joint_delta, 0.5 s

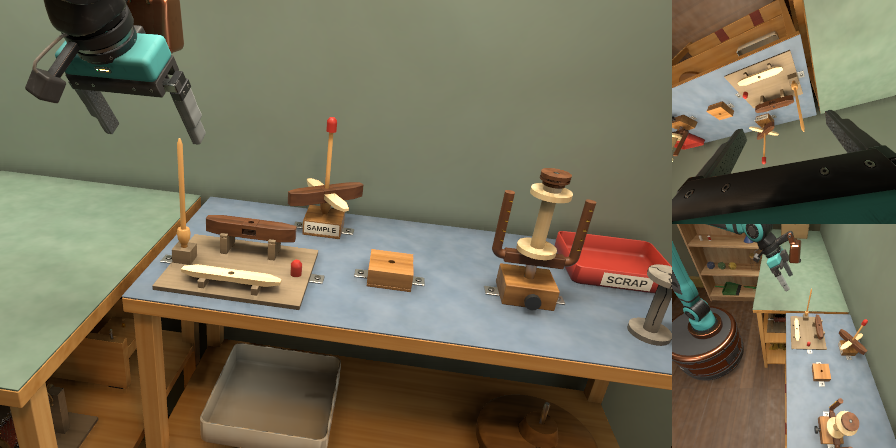R joints 41 -2 95 6 56 -17, 594 -437 256, 44 -27 -85, 46 89 -4, 110. Camera -91 -510 453, 88 -22 -43, -20 -98 8

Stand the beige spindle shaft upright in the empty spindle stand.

R449516527444344660500
